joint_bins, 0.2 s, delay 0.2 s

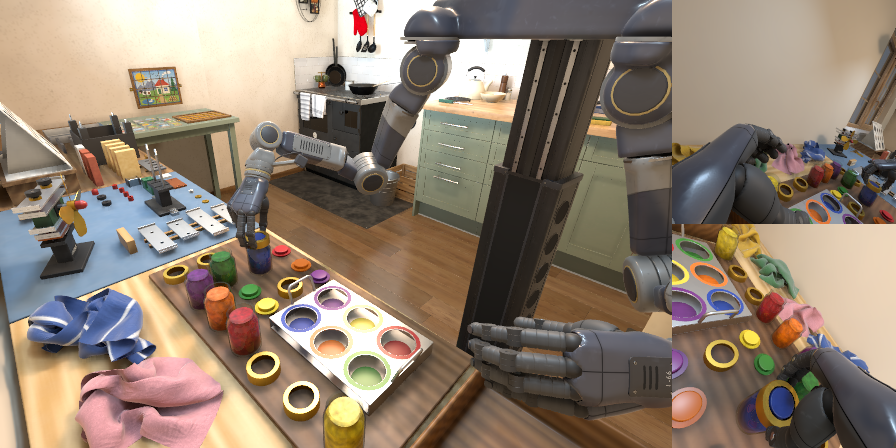R joints 58 29 -38 88 48 -86 -50, 487 -319 106, 1 1 -100, 80 60 1, 50, tips 12 13 124, 24 78 125, 7 78 125, -10 43 56, -22 42 51. L joints 87 23 -54 91 100 -84 -14, 436 250 237, 6 -92 -39, -95 7 -31, 76, tips 15 -1 124, 21 -92 126, 4 -92 125, -12 -93 122, -27 -94 107. Torso joints 640. Base. Camera 757 375 524, -52 -72 -47, -81 59 0

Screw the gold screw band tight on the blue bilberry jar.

112 111 128 146 64 138 209 93 129 128 128 128 128 128 128 128 128 128 128 128 128 128 128 128 128 128 128 128 128 128 201 128 128 128 128 128 128 128 128 128 128 128 128 128 128 128 128 128 128 128
